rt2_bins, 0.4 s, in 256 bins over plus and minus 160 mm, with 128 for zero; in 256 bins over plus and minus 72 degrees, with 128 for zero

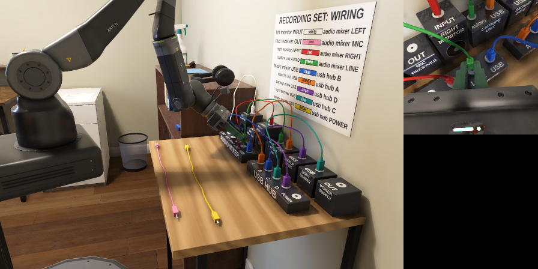R 625 -154 826, 51 -59 -62, -75 -66 0, 11. Base. Camera 19 -835 1153, 52 79 -34, 84 -55 0

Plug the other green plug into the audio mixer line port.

0 128 128 120 128 128 128 255 128 128 128
